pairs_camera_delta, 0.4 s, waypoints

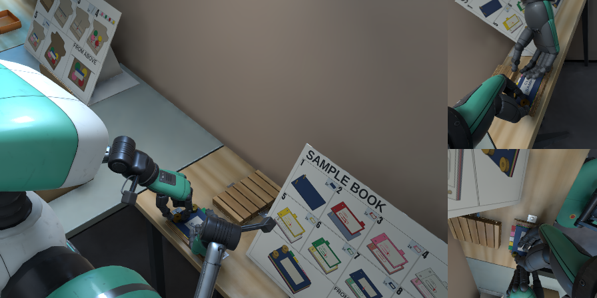R -34 162 1205, -24 -44 87, 3 89 46, 17, tips 15 31 125, 21 63 125, 4 63 125, -12 63 121, -28 65 110. L -110 158 1245, 0 72 69, -100 4 -4, 6, tips 15 -32 124, 15 -62 126, 6 -44 66, -10 -41 58, -21 -40 52. Base. Camera 1000, 4 -73 -68

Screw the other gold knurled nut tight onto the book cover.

R: position x=+0 y=+1 z=+2 rotation rx=+0.4 ry=+0.0 rz=+0.1 grip=+2 thumb thumb_x=+0 thumb_y=+0 thumb_z=+0 index index_x=+0 index_y=+0 index_z=+0 middle middle_x=-1 middle_y=+3 middle_z=+1 ring ring_x=+0 ring_y=-1 ring_z=+0 little little_x=+0 little_y=+0 little_z=+0 | L: position x=+1 y=-1 z=+0 rotation rx=-1.2 ry=+7.4 rz=+5.8 grip=-2 thumb thumb_x=-1 thumb_y=+0 thumb_z=+0 index index_x=+0 index_y=-1 index_z=+0 middle middle_x=+0 middle_y=+0 middle_z=+0 ring ring_x=+0 ring_y=+0 ring_z=-1 little little_x=+0 little_y=+0 little_z=+0 | base forward=+0 left=+0 turn_left=+0.0
